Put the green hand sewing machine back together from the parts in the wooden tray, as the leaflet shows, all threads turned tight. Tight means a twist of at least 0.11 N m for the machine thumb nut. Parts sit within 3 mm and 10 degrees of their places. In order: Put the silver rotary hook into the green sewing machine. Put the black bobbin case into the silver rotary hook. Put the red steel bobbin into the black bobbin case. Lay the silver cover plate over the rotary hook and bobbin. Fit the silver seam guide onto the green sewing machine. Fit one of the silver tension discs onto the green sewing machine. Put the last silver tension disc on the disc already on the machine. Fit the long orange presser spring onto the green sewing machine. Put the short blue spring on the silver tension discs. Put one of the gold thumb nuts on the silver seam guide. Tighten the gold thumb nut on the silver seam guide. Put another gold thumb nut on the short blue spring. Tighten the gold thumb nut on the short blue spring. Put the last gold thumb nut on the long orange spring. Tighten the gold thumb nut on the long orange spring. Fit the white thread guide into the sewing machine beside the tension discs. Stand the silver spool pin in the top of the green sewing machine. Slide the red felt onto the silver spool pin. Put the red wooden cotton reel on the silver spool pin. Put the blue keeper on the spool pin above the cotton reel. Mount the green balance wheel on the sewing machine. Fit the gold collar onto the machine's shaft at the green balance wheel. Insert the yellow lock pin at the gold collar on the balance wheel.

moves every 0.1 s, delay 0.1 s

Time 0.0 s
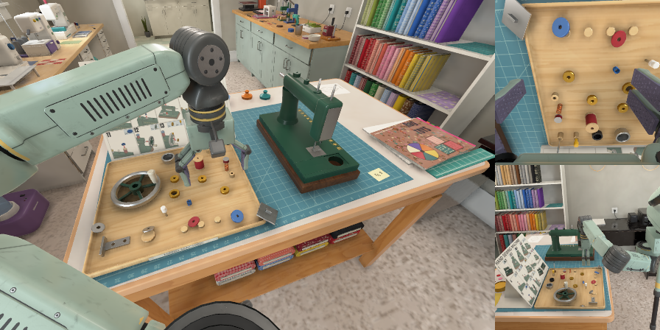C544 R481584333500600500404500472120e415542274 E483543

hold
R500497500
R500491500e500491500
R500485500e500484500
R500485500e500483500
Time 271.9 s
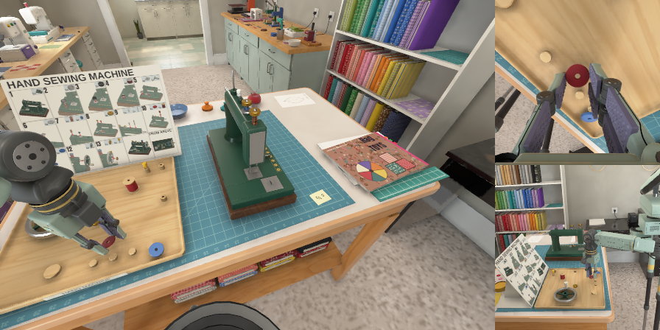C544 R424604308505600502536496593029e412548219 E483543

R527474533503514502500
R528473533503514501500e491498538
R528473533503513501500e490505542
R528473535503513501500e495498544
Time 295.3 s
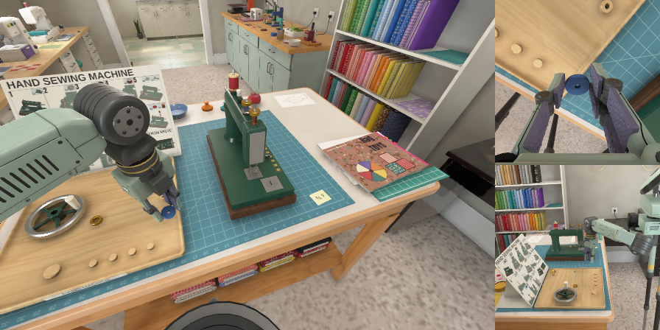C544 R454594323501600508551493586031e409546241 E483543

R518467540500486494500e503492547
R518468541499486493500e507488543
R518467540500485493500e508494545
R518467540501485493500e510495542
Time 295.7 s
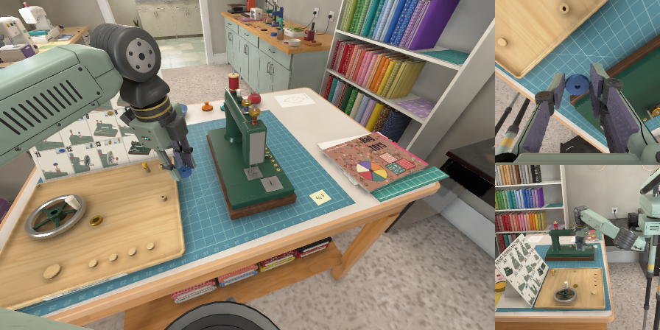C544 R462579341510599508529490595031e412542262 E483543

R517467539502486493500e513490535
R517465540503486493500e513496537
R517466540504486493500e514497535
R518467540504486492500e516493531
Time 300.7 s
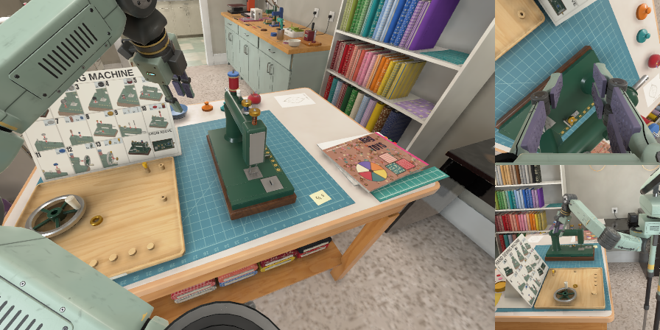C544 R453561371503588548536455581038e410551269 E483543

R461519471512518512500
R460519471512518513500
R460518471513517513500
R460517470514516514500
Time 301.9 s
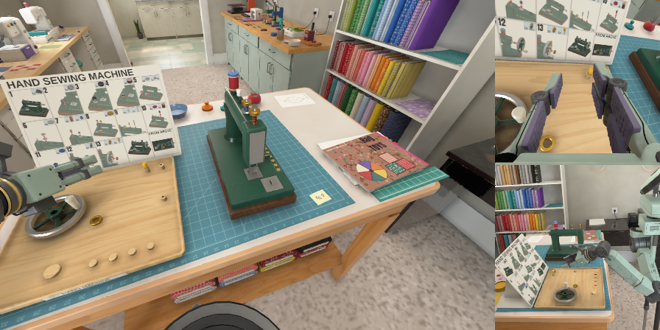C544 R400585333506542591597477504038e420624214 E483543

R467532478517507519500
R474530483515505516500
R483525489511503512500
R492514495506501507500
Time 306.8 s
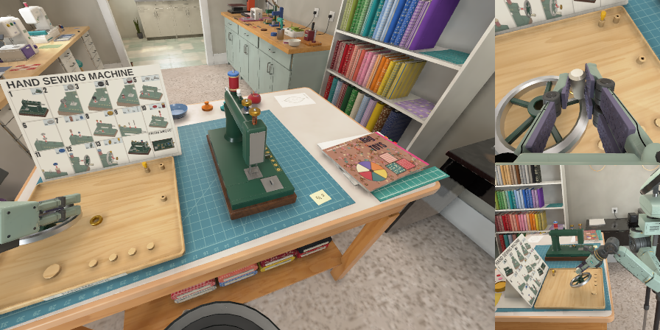C544 R404590314500573569600499501018e416603204 E483543

R518493484482496500500
R519493483481496500500
R519493483481496500500
R519493483482496500500e499446500
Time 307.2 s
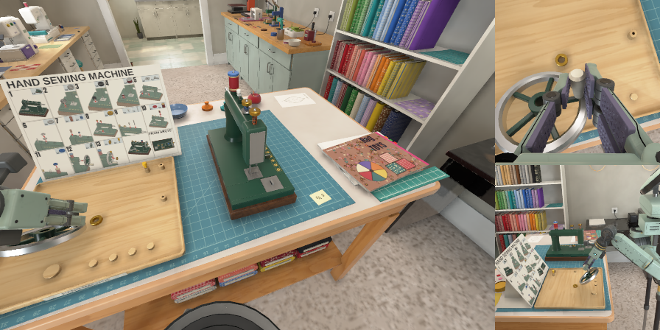C544 R413587307497589545600500508018e412584205 E483543

R518493484482496500500e503442498
R518494483482495500500e507441500
R518494484481495500500e511437503
R518494484481495500500e511444508
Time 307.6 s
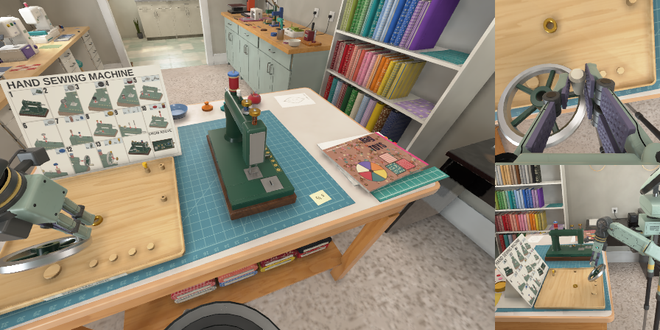C544 R421586300495598519599502515018e415559204 E483543

R518493484481495500500e507457514
R517495485482496499500e504467518
R516493486482496499500e499477522
R514493488485496500500e494490522
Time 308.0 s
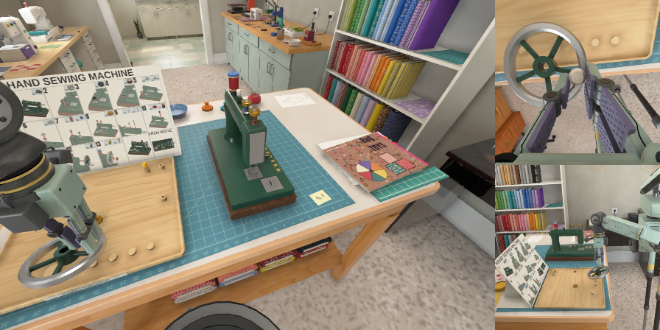C544 R428584293496599491598506521018e417544212 E483543

R511494491488497501500e495494516
R506496494e499495509
R501498498498500500500e501497502
hold
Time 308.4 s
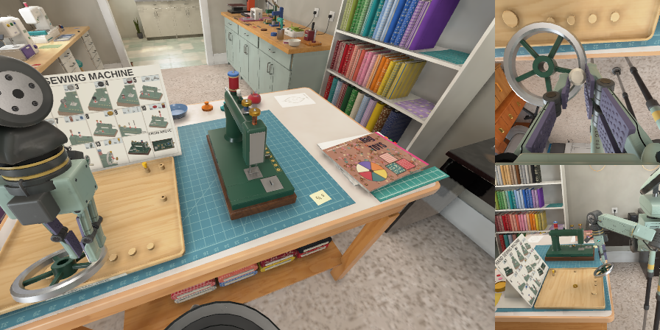C544 R431583290497598480597508523018e416542216 E483543

hold
R500498501500500502500 E498501
E484505
E458514
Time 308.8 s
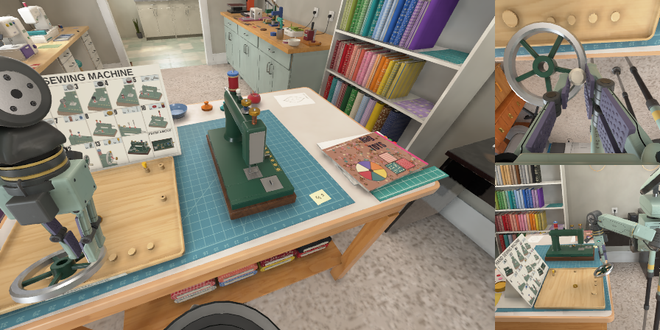C545 R430583289497598480597508524018e416542215 E482543

E425526
E394537
R501498500499500501500 E371545
E358549
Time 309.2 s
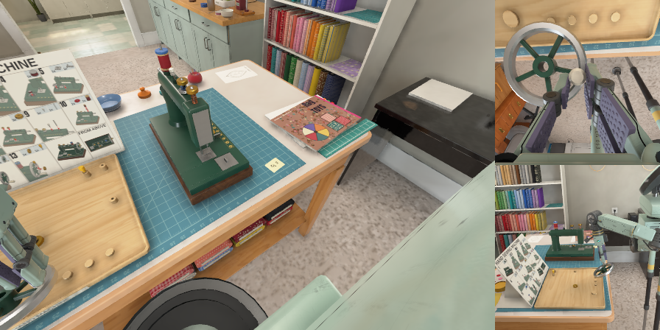C552 R412580260505598480580508560018e429539186 E459551

R500498500 E357550
E369546
E392537
E424526
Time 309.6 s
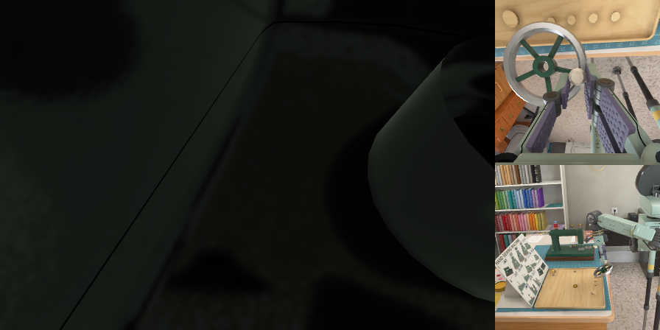C564 R411576211515598486533509594018e465536158 E425563

hold
hold
hold
hold
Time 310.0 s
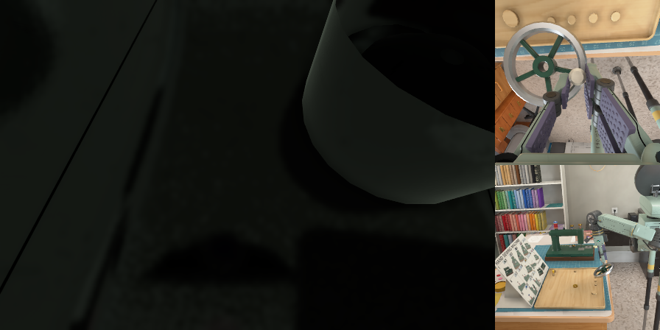C567 R415576199517598488519509598018e476535155 E417566

hold
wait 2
R490500493
R479503486
R472505483
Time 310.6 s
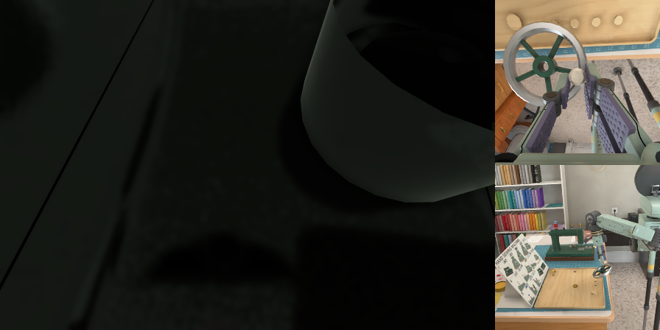C567 R410577196517598488519508598018e474536155 E417566

R471504482
R471504481
R471505481
R472505482
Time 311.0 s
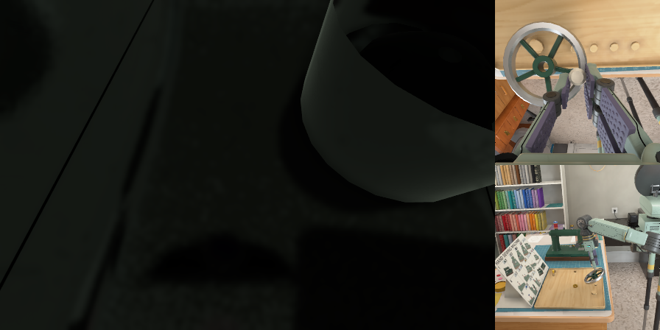C567 R398579188518598488519508598018e466538155 E417566

R472505483
R475506484e486497504
R477506485e489490507
R478506486e489492506
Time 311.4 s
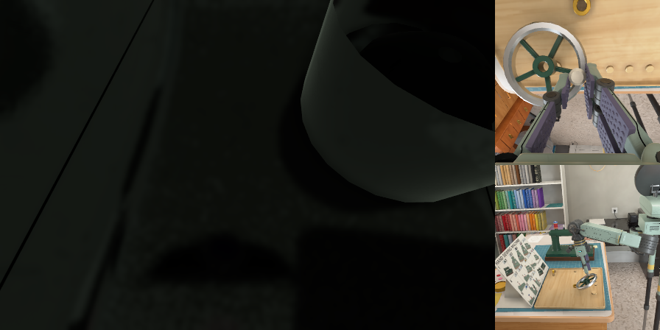C567 R386583181518598488519508598018e459538157 E417566

R480506487e486499504
R482507488e488503502
R483507489e488505502
R485507489e489504502
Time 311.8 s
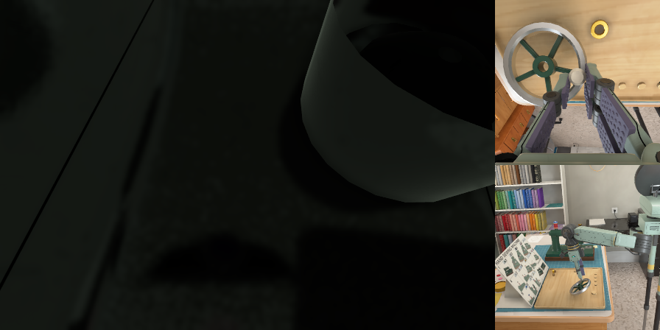C567 R378587176517598488519508598018e453539158 E417566

R487506491
R492503494
hold
hold
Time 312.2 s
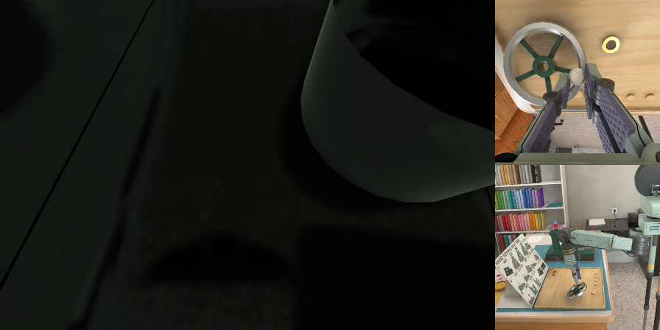C567 R374589173517598488519509598018e451541158 E417566

R500497501
hold
hold
R500500500
R501503500499500501500
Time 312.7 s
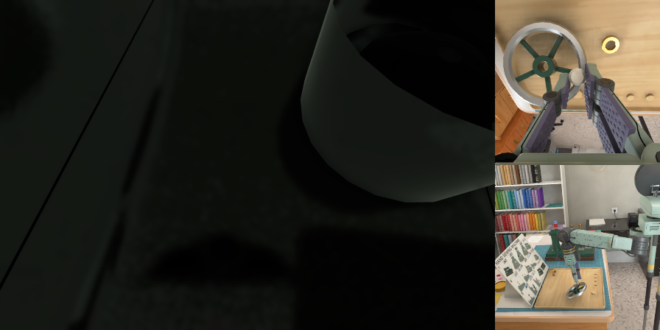C567 R374589173517598488519509598018e451541158 E417566

R503504499500500505500
R506503498501500509500
R509503497502500513500
R509505498503500515500
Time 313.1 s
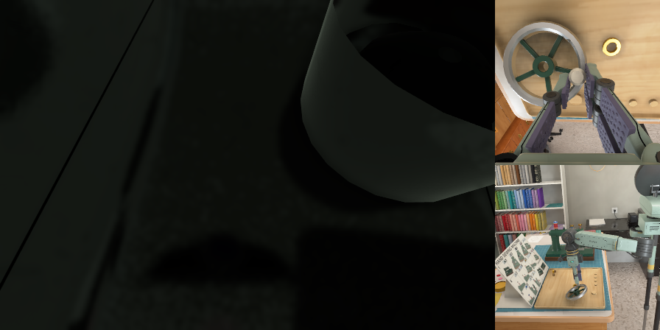C567 R376592173504599490518509598018e460544154 E417566

R508506498503500515500
R508506498503500514500
R507505498503500513500
R506504498502500513500
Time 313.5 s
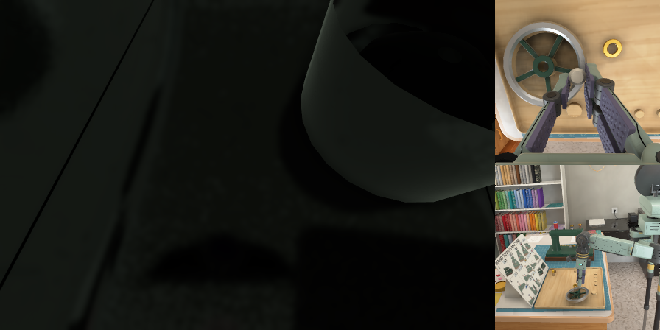C567 R380596172482598497517506598018e476552149 E417566

R505502499502500511500
R504501499502500509500
hold
R501498500
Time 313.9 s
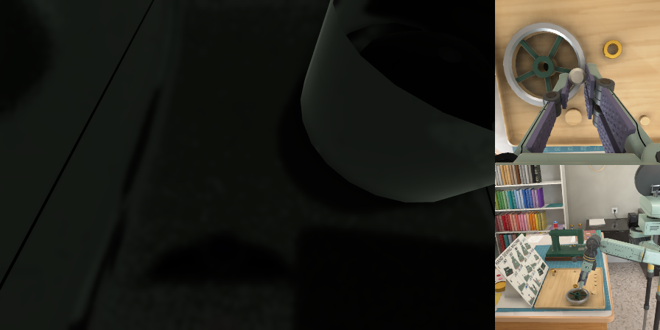C567 R381597171470595500516505599018e485558148 E417566

R501498500499499501500
hold
hold
R500499500500501500518
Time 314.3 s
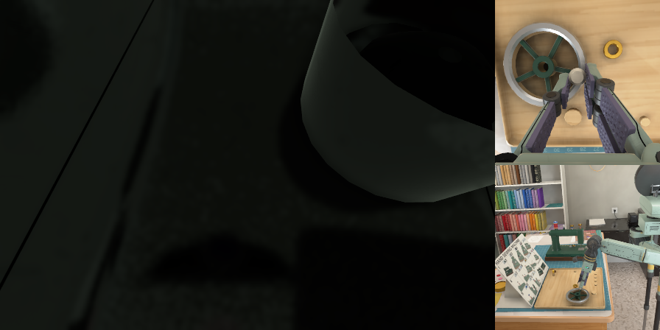C567 R381597171469595500515505599018e485558148 E417566

hold
hold
hold
hold
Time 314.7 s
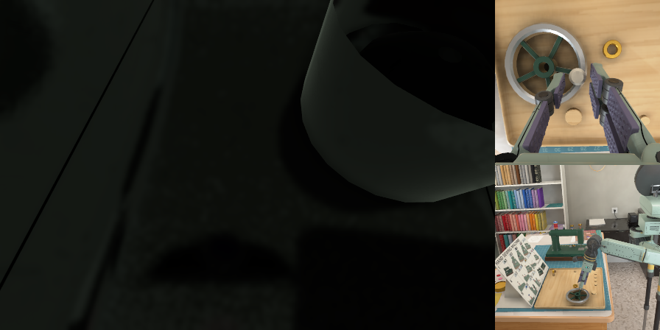C567 R381597171469595500516505599036e485558148 E417566

hold
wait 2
Re499505499
Re495513498
Re494520497
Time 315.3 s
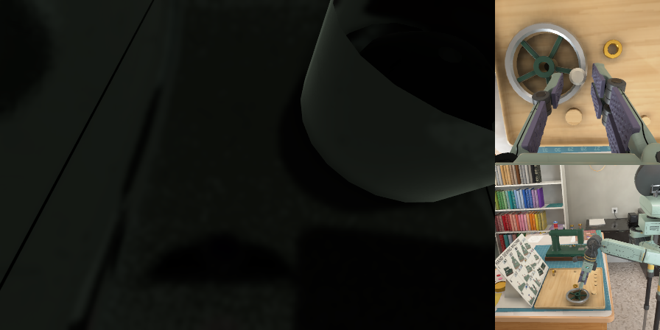C567 R381597171469595500516505599036e484561148 E417566

R500501500e495522497
R500501500501501503500e500519499
R500501500502503507500e509519500
R500501500504504510500
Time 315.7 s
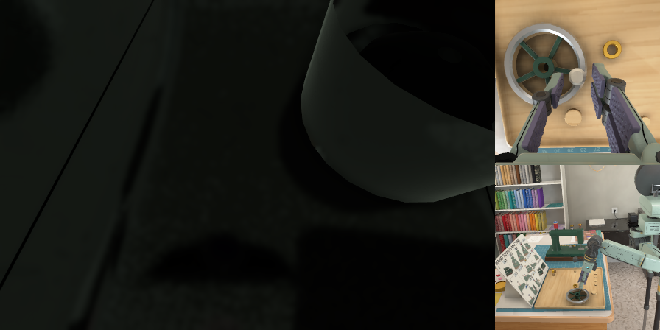C567 R381597171466594502517504598036e485569147 E417566

R500501499505506513500
R500501499505507515500
R499500499505507516500
R499499500506506515500
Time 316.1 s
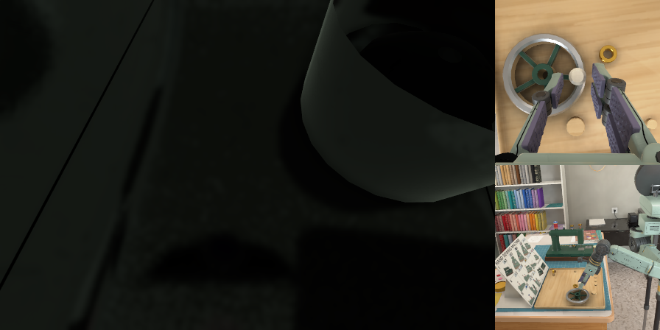C567 R381598171449585512526502597036e495584149 E417566

R499499500506506515500
R499500499505507515500
R499499499505507515500
R499499500505506516500
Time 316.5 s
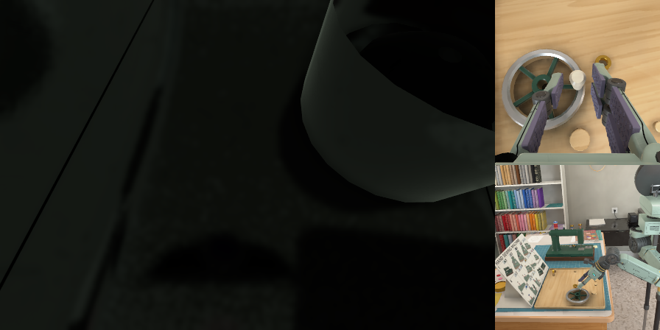C567 R381597171433570525535500594036e501601154 E417566

R499499500505506516500e502544519
R499500500506507515500e493549522
R498501500506507515500
R498501501505506515500
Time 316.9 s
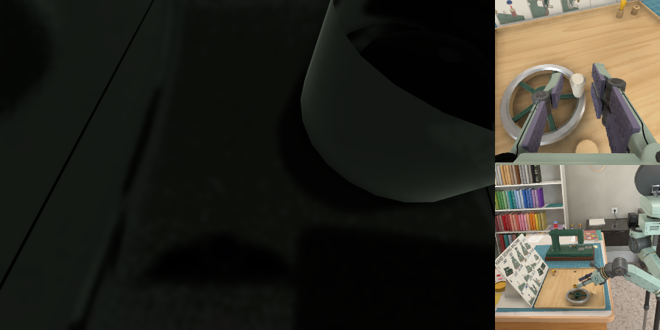C567 R380597171422549538544501590036e501620163 E417566

R499502501505507515500
R498503500505507515500
R498503500505506514500
R498505501505505512500
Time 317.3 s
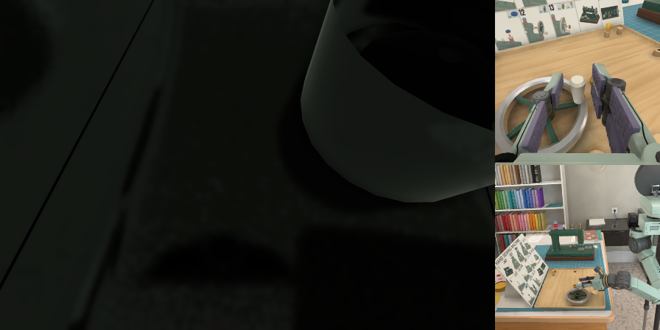C567 R380598171417527549552506585036e498633173 E417566

R498507502504504509500
R499505501502502505500
hold
R500500500
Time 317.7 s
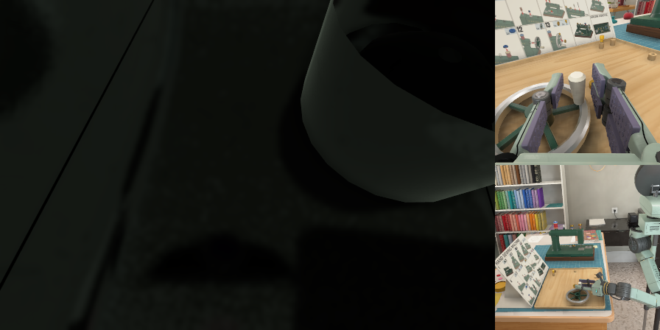C567 R379600171417515554555508583036e496638177 E417566

hold
R500500500500500499464
R500500500
hold
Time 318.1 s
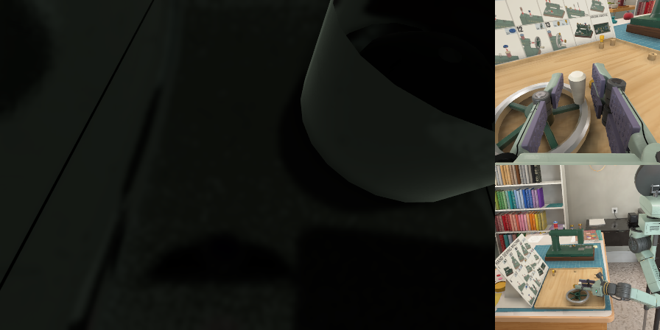C567 R379600171417516554555508583032e496638177 E417566

hold
hold
hold
hold
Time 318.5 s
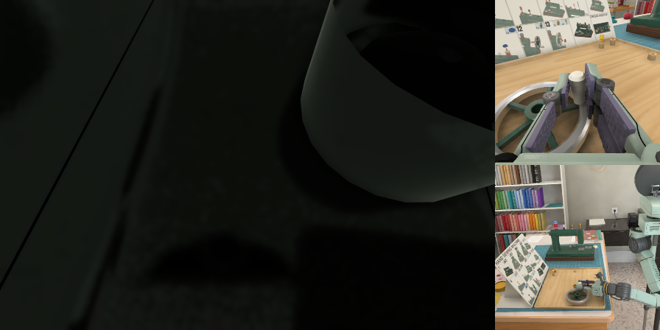C567 R379600171417516554555507583018e496638177 E417566

hold
hold
R500500500499500501500
hold
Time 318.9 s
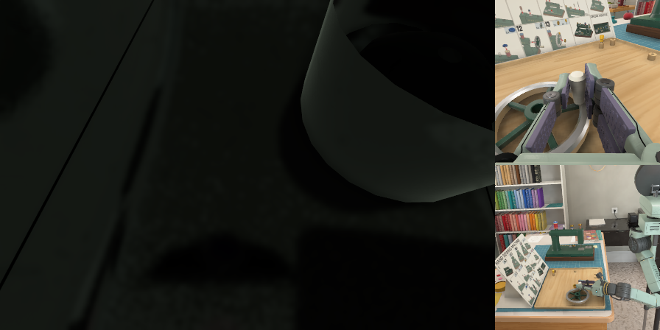C567 R379600171417516554555507583018e496638177 E417566

hold
E506497
E529484
E562467
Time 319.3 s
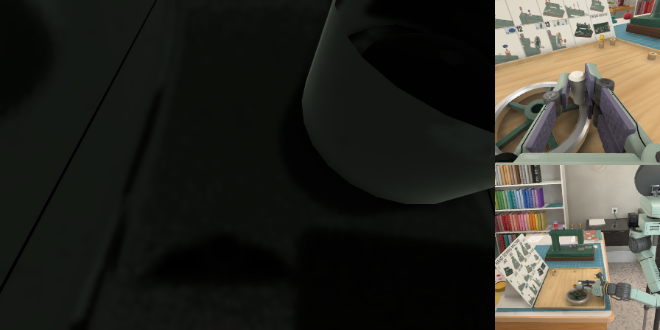C566 R377600175419516556558508581018e494638177 E419565

E593450
E611440
E608441
E586454
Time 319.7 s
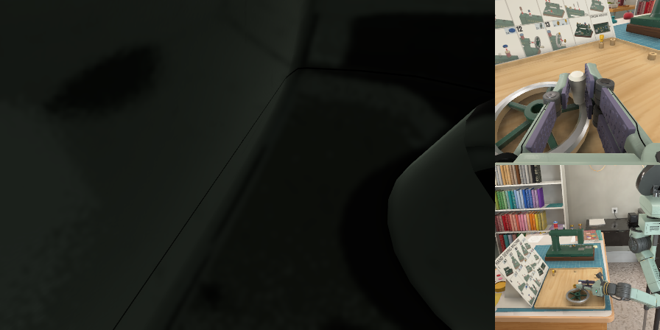C553 R363604228450516585587508549018e470642180 E444551

E553472
hold
hold
hold
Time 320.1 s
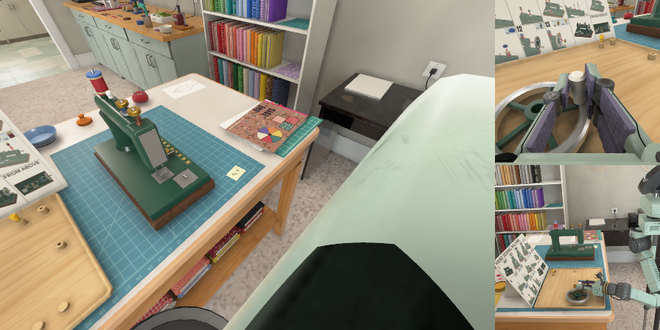C547 R364606251466516593594508533018e461644185 E454546

hold
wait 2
R500495500
R500490500
R501481502498500503500
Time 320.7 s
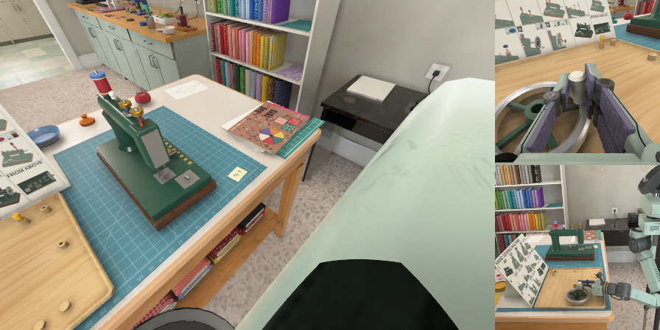C547 R365605251467516593594507533018e461643184 E454546

R502475504496499507500
R502469506494498512500
R502466508492498515500
R503468510490498516500
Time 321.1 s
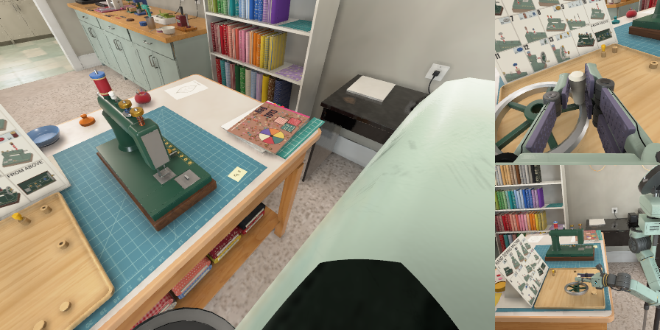C547 R365592254462519591591524533018e457637179 E454546

R503473510490498516500
R503476510491498517500
R503477511491498516500
R503477512490498516500
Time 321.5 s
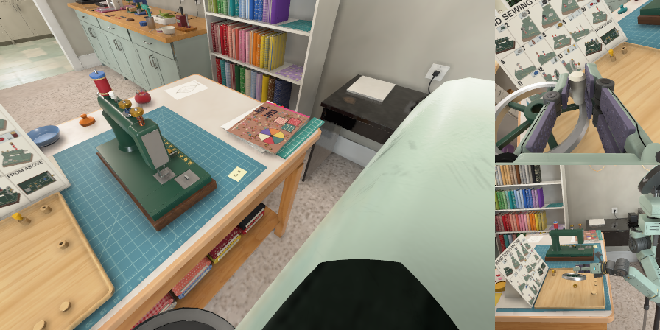C547 R366582259454522586582549531018e453631176 E454546

R503478512489499516500
R503479512489499516500
R503479513489499515500
R504479514489499515500
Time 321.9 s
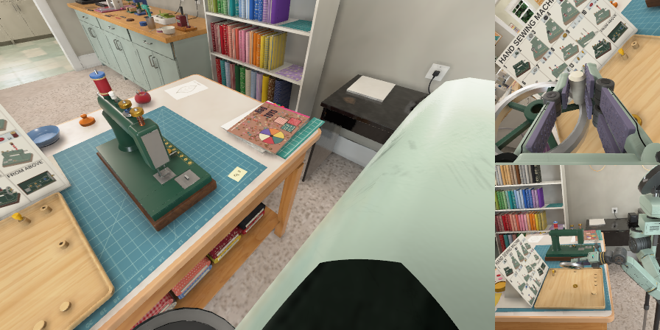C547 R368573264448524582567570522018e447622173 E454546

R504479514488499515500
R503480515488498514500
R504479516488499514500
R505479517487499514500
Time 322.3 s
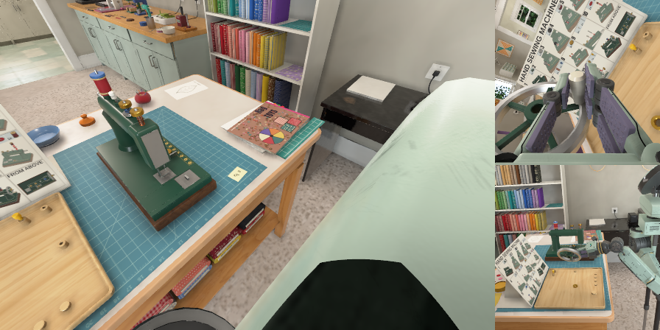C547 R369564271441527576551586509018e441611170 E454546

R505479518487499514500
R506477520487499514500
R506477520487498513500
R508475523486498512500
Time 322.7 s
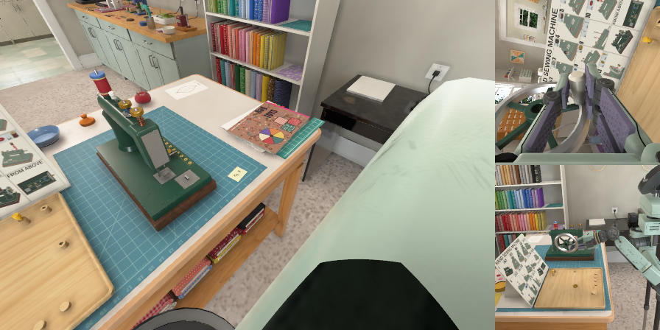C547 R371555280434529569533594492018e433594170 E454546

R510473526485497511500
R511471528486496510500
R512470529488496509500
R511476522491496505500
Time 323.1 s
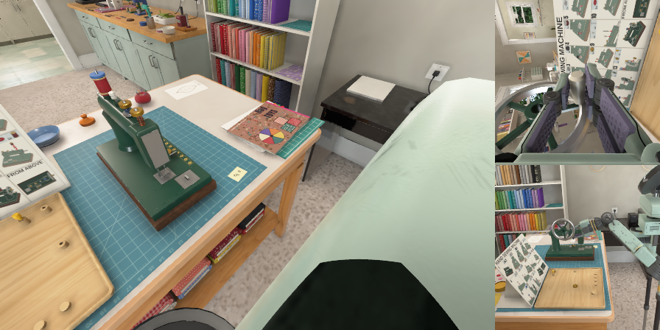C547 R376543292426532559520594474018e424567177 E454546

R508483514495497503500
R504491506
hold
R500499500500500501500
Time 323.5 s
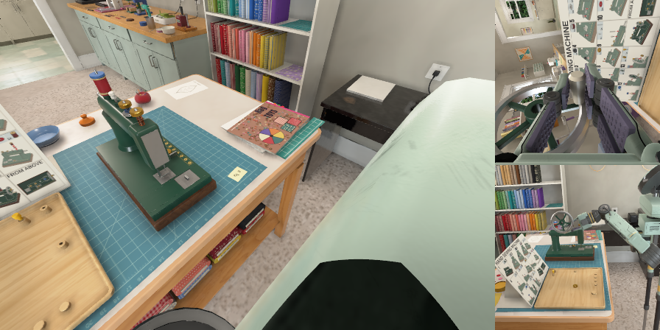C547 R378539296424533555519594470018e422558181 E454546

hold
hold
B500498500
B500495500
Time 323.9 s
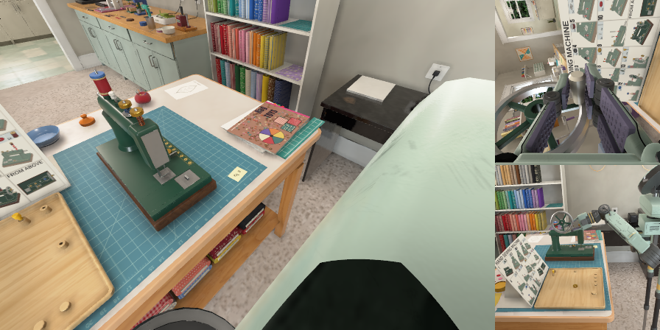C547 R378539296423533555519594470018e422558181 E454546

B500491500
B500487500
B501483500
B501480500
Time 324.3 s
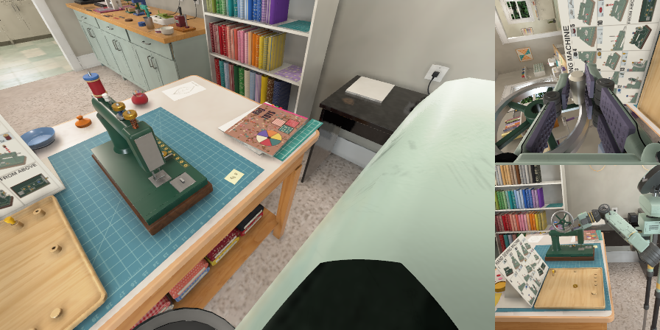C547 R378539296423533555519594471018e422558182 E454546

B500477500
B500474500
B501471500
B501468500
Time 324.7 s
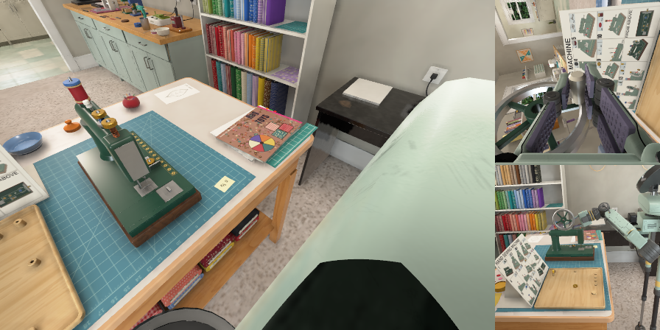C547 R378539296423533555519594471018e422558182 E454546

B501467500
B501464500
B501462500
B501459500
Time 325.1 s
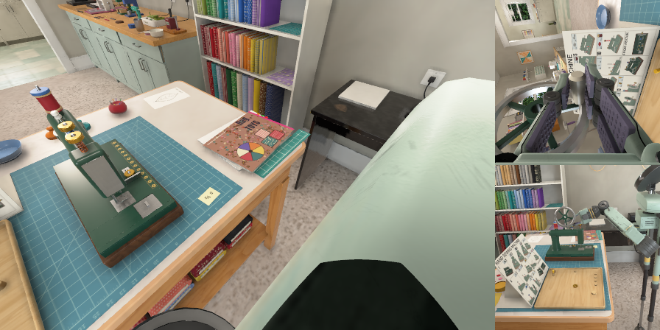C547 R378539296423533555519594470018e422558181 E454546

B501459500
B501457500
B500456500
B500456500
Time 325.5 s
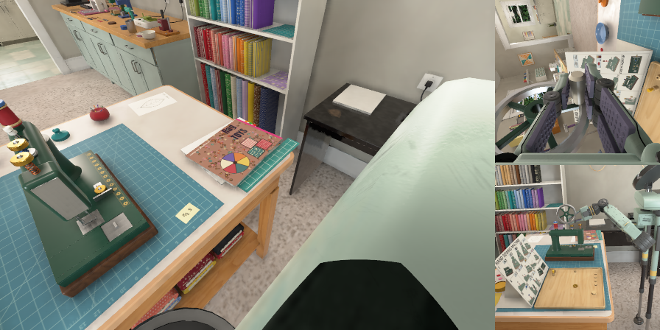C547 R378539296423533555519594470018e422558181 E454546

B501457500
B502457501
R500499500499500501500 B501458501
B501458500
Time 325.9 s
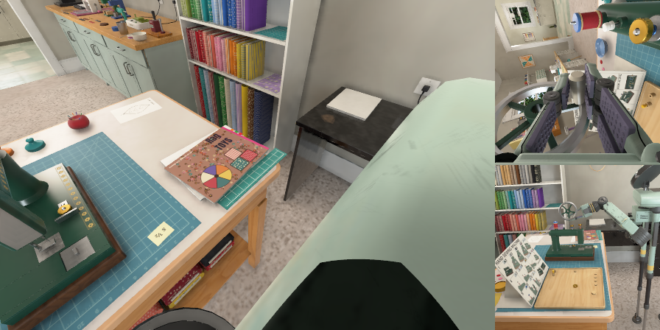C547 R378539296423533555519593470018e422558181 E454546

B501459499
B501461500
B501462500
B500464500
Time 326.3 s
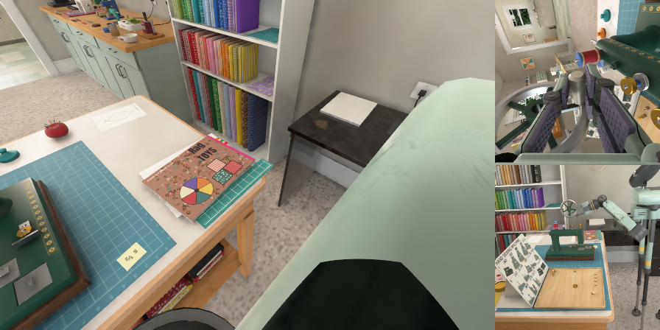C547 R378539296423533555519593470018e422558182 E454546

B500467500
B501468500
B501471500
B501474500
